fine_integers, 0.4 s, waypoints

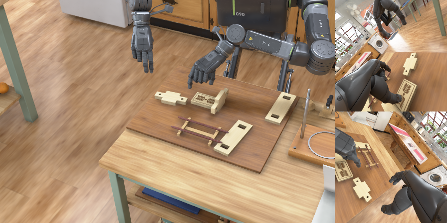R 508 -293 184, 0 0 -100, 94 34 0, 70, tips 15 4 125, 24 89 126, 7 89 125, -10 40 66, -21 39 60. L 482 -105 103, 19 -13 -97, -70 68 -22, 52, tips 15 -1 125, 15 -92 126, 6 -44 74, -10 -40 66, -21 -39 59. Base. Camera 1875 313 1251, -70 -28 -66, -32 95 -6
50806,-29289,18355,-18053,-25705,6,6982,1485,411,12459,2391,8889,12553,664,8897,12529,-1029,3986,6597,-2118,3884,5953,48152,-10544,10271,-11759,27658,-2906,5177,1533,-127,12458,1496,-9234,12575,608,-4374,7408,-995,-4024,6563,-2149,-3892,5924,0,0,0

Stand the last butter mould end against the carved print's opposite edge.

50796,-29281,18380,-18051,-25703,1,6961,1496,366,12457,2399,8935,12559,668,8878,12527,-1035,3984,6585,-2153,3869,5964,47628,-15626,9528,-5864,26710,-1734,5192,1547,-93,12455,1501,-9254,12573,610,-4376,7400,-1005,-4089,6484,-2076,-3902,5838,2,-7,-1
